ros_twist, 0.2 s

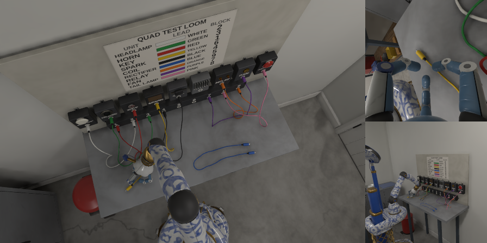R 434 193 38, -30 57 -76, 34 -68 -65, 26, tips 0 -21 133, 18 11 132, -19 11 132. Base. Camera 260 15 1225, 30 -10 -95, -30 -95 0

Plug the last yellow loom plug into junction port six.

twist: {linear: {x: -0.048, y: 0.079, z: -0.021}, angular: {x: 0.00, y: 0.00, z: -0.04}}
gripper: {position: 0.026}
thumb: {thumb_x: 0.000, thumb_y: 0.000, thumb_z: 0.000}
index: {index_x: 0.000, index_y: 0.000, index_z: 0.000}
middle: {middle_x: 0.000, middle_y: 0.000, middle_z: 0.000}
cmd_vel: {linear: {x: 0.000, y: 0.000}, angular: {z: 0.00}}
